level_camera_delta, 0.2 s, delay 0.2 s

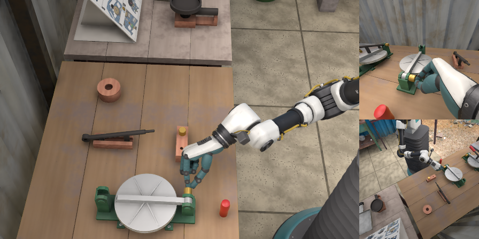R 47 1079 548, -18 72 -67, -98 -21 5, 0, tips 14 42 123, 16 53 126, 6 44 68, -10 41 61, -22 40 55. Base. Camera 1148, 1 82 58, 100 -1 0

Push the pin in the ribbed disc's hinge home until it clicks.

R499500503499499500500t501502499i501496499m500500499l500500500 B500500500
